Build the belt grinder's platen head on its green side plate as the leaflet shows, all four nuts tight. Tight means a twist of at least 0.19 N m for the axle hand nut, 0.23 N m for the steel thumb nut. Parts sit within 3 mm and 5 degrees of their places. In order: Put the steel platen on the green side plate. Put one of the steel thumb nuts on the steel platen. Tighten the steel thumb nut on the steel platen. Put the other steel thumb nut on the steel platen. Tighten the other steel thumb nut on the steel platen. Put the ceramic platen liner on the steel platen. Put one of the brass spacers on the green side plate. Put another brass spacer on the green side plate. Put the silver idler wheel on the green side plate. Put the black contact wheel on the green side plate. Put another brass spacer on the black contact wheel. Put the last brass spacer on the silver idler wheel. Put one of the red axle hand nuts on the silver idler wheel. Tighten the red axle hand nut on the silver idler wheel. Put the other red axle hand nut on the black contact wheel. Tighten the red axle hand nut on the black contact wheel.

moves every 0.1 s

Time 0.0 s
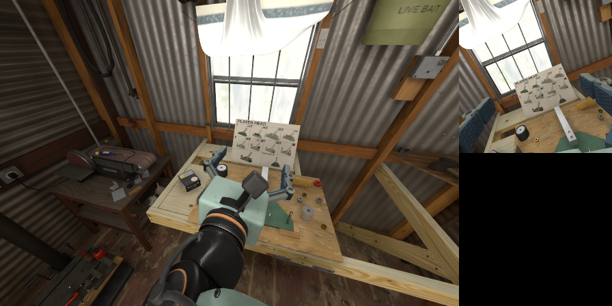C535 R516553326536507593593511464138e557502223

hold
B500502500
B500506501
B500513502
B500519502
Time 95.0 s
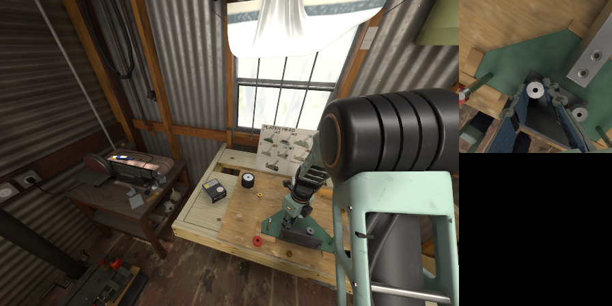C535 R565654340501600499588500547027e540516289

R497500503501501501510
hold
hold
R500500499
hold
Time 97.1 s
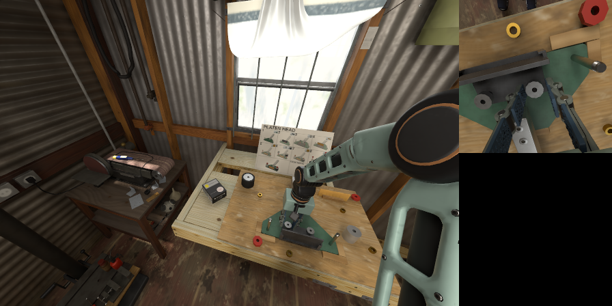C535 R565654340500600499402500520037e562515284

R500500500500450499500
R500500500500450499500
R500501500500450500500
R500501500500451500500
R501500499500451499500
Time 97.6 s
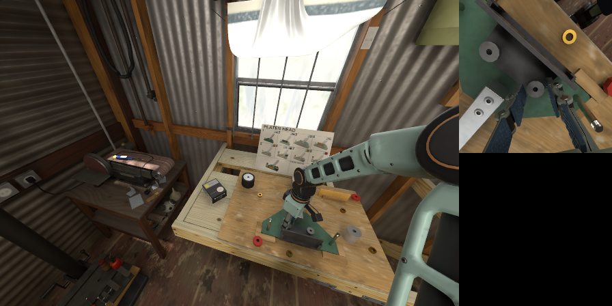C535 R565654340499600499428499431037e570517283

R500500499500449499500e519506496
R500500500500450500500
R501500500500451500500
R500501499500450499500
R500501499500450499500
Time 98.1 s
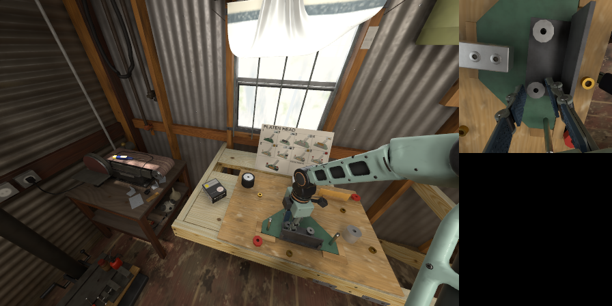C535 R565654340500600499516499401037e580520280

R500500500499449499500
R500500500499453500500
R500501500500471500500
hold
hold
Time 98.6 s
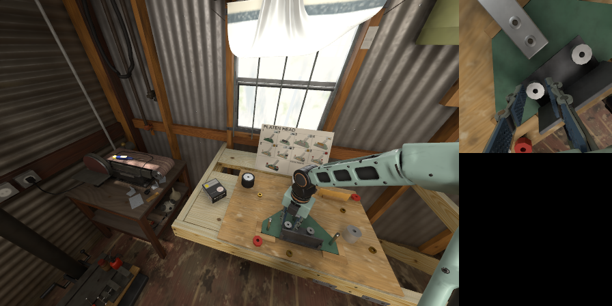C535 R565654340500600499573500431037e587523280

hold
R500487500
R500473499
R499459499
R499454499
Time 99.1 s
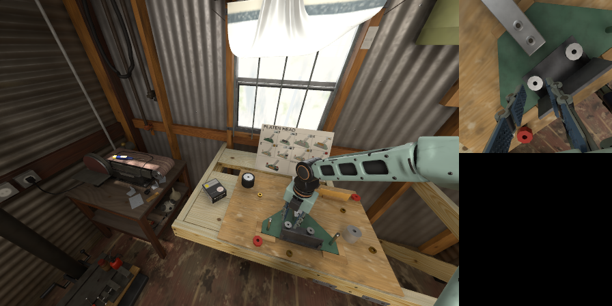C535 R565643340500600500572500431037e584518273

R500461500
R500472500
R500486500
hold
hold
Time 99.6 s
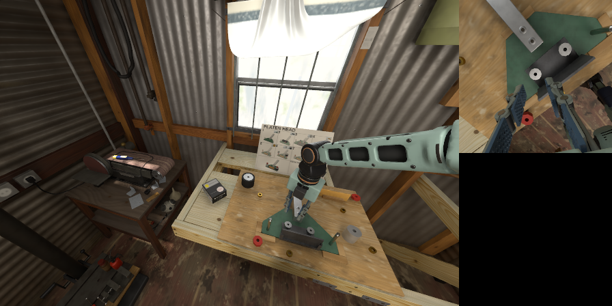C535 R565630340500600500572500431037e581513267

R500500500
hold
R501499503
R505498509501501500500e507505504
R509496517502503499500e511508507
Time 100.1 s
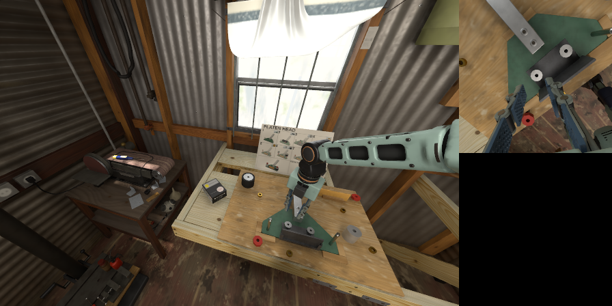C535 R566630342500600500572500430037e582514268

R514494526502506499500e511510511
R519492534503508499500e512514515
R526492540504510498500e515517516
R533493542505513497500e516521519
R539494544505516496500e516524521
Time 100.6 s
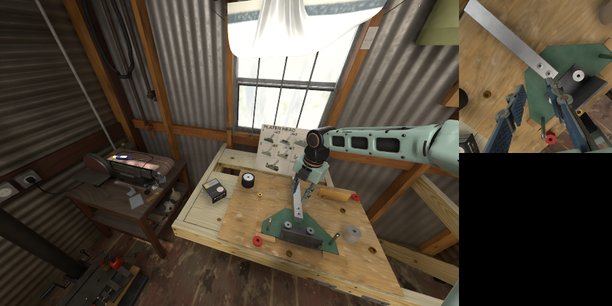C535 R578626361504600505559502419037e590523276

R544496544504518496500e515527523
R549500541504520495500e514530524
R553504536504521495500e512531523
R556508529503523494500e510533523
R556511522502523494500e508533522
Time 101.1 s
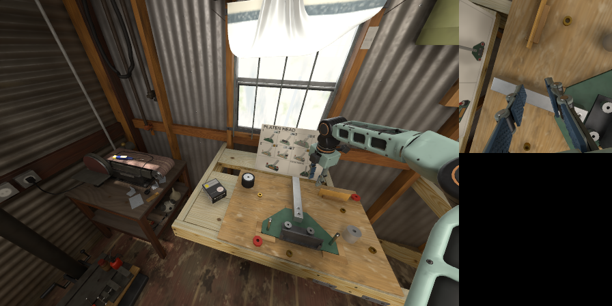C535 R606628381515599506524502403037e598541290

R554514515501523493500e506533520
R551516508501523493500e504531518
R546518502500522493500e502529516
R541517498499519493500e500526513
R532514496499515494500e500521510
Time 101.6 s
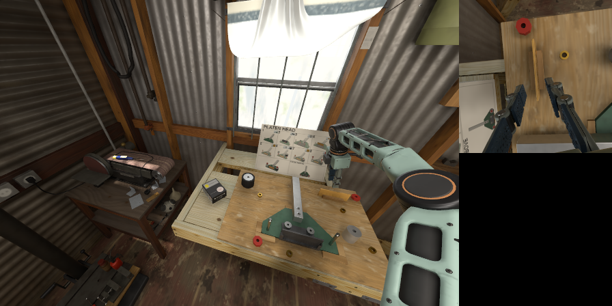C535 R632637384527596496483501401037e599559300

R525512494499513495500e500518507
R517508495500509496500
R509505498500505498500
hold
hold
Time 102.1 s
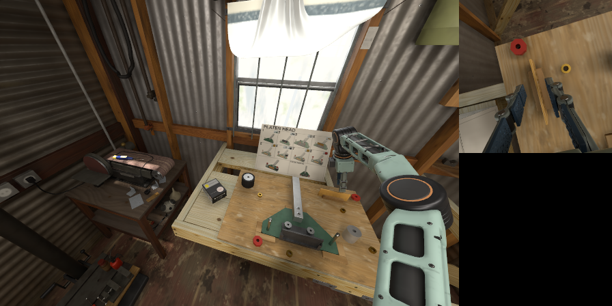C535 R640641382531595491469501405037e599565303

hold
hold
R500510500500500499485
R500520500
R500522500
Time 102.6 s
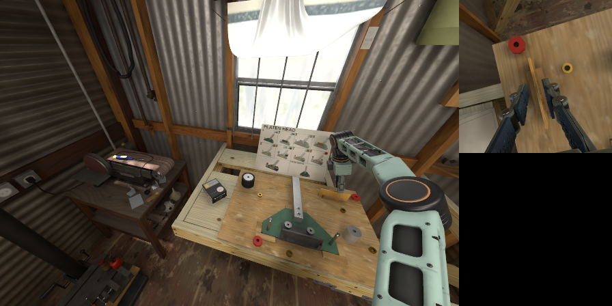C535 R640646382532594491469501405022e600566303

R500518500
R500510500
hold
hold
R500500500500500500478
hold
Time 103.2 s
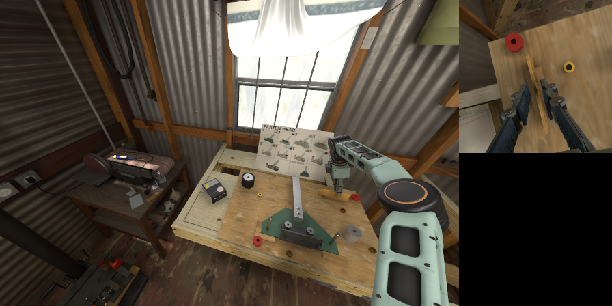C535 R640650382532594491469501405021e600568303

hold
hold
hold
hold
hold
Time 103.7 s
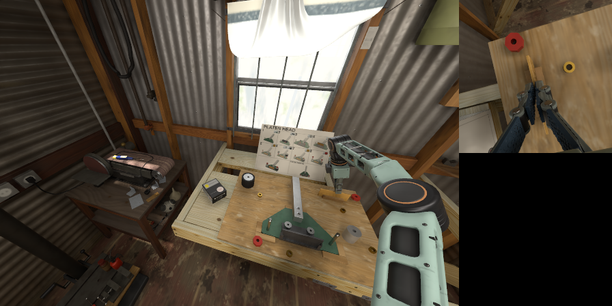C535 R640650382532594491469501405003e600568303

hold
R500487500
R497475498
R484469492e503476488
R471471485e505468481
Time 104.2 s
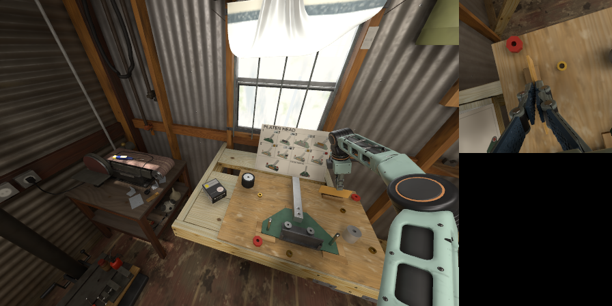C535 R636640380532594491469502405003e600562301

R460477479e504465478
R455486476499500500500
R454491472
R454492469
R458493465e499474478
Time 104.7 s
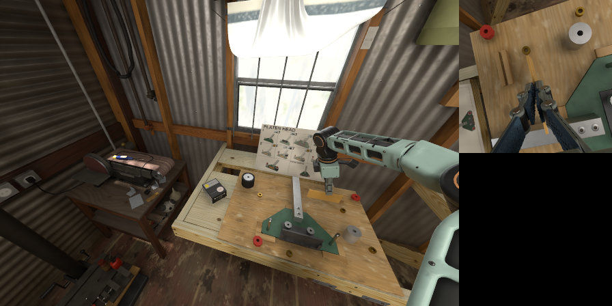C535 R612632365534594492469503405003e600542288

R461495463e499477478
R463496461e496476478
R463496460e493476479
R463496460e491477479
R463496460e489478480
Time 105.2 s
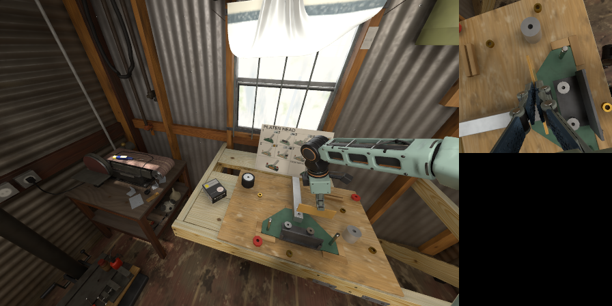C535 R591630344534594492469503405003e597528275

R462496460e487479480
R463496460e486480482
R464498460e485482483
R466501463498500501500
R477510476
